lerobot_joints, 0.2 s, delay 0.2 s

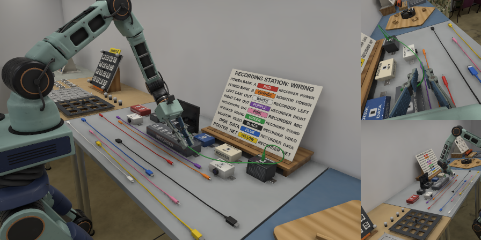R joints -7 51 -1 105 -64 55 -31, 506 -155 80, 1 -75 -66, -100 -1 0, 21. Torso joints 369. Base. Camera -103 -822 533, 61 70 -37, 76 -64 3
{"j1.pos": -7.5, "j2.pos": 50.5, "j3.pos": -0.9, "j4.pos": 104.6, "j5.pos": -64.4, "j6.pos": 55.3, "j7.pos": -30.8, "grip.pos": 15, "t1.pos": 369.1, "forward.pos": 0.0, "left.pos": 0.0, "turn_left.pos": 0.0}

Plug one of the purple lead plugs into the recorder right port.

{"j1.pos": -8.9, "j2.pos": 48.1, "j3.pos": 0.5, "j4.pos": 104.6, "j5.pos": -61.6, "j6.pos": 58.5, "j7.pos": -32.4, "grip.pos": 15, "t1.pos": 369.1, "forward.pos": 0.0, "left.pos": 0.0, "turn_left.pos": 0.0}
